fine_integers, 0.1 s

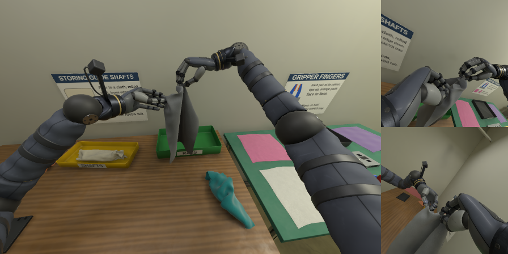R 615 30 1249, -9 57 -82, -3 82 58, 0, tips 16 46 122, 23 57 126, 4 52 124, -13 49 121, -28 51 110. L 566 98 1212, 26 -92 -31, -97 -25 -8, 0, tips 15 -46 121, 22 -59 125, 3 -54 124, -13 -52 122, -27 -54 110. Base. Head 0 34. Camera 139 0 1386, 83 0 -56, 0 -100 0
61529,2978,124931,897,-29248,-9238,0,1634,4573,12191,2264,5670,12620,375,5250,12404,-1292,4914,12128,-2801,5094,10951,56638,9836,121219,16283,-13406,12644,0,1550,-4635,12068,2193,-5898,12510,339,-5434,12417,-1257,-5190,12184,-2743,-5360,10963,0,0,0,-10,5941

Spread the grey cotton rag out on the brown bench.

61561,2984,124897,769,-29274,-9249,916,1534,2873,12391,2064,6670,12520,375,6450,12504,-1392,6714,12128,-2801,6693,10951,56715,10082,121474,16302,-13420,12622,0,1865,-6652,11005,1994,-4296,11873,438,-4805,12132,-1258,-5183,12185,-2738,-5355,10964,-8,0,-3,-10,5957
